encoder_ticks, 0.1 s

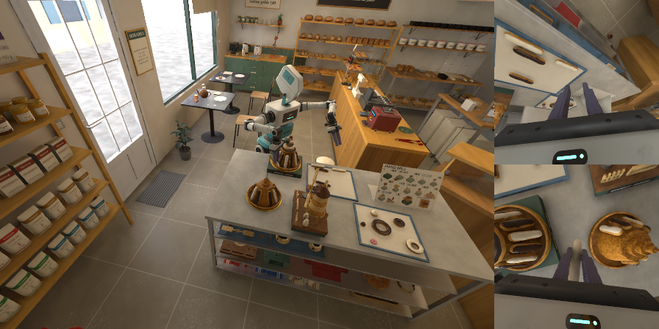R joints 124 69 -109 75 -80 98 -10, 482 -505 215, 12 4 -99, 27 -96 -1, 24. L joints 109 32 -97 94 -107 71 -119, 633 120 221, 63 -7 -78, 10 100 0, 31. Torso joints 374. Base. Camera 1284 -1492 1202, -58 50 -64, 62 78 5
3464,2829,806,2901,1139,3168,1938,24,3290,2413,943,3114,831,2851,688,31,374,0,0,2048

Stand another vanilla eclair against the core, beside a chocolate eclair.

3452,2803,797,2859,1126,3193,2083,21,3289,2413,943,3114,832,2851,688,31,374,0,0,2048
